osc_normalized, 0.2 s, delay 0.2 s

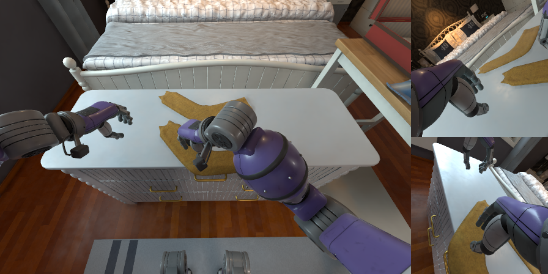R 434 39 231, 0 0 -100, 69 72 0, 34, tips 15 22 124, 21 72 125, 4 72 125, -12 73 122. L 496 253 258, 24 -9 -97, -91 32 -26, 31, tips 15 -24 124, 21 -70 125, 4 -70 125, -12 -71 122. Base. Head 0 56. Camera 197 0 651, 56 0 -83, 0 -100 0

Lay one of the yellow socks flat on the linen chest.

[0.012, -0.002, -0.146, 0.000, 0.000, 0.000, 0.28, 0.000, 0.000, 0.000, 0.000, 0.000, 0.000, 0.000, 0.000, 0.000, 0.000, 0.000, 0.000, 0.000, 0.000, 0.000, 0.000, 0.000, 0.000, 0.34, 0.000, 0.000, 0.000, 0.000, 0.000, 0.000, 0.000, 0.000, 0.000, 0.000, 0.000, 0.000, 0.000, 0.000, 0.000, 0.000, 0.000]
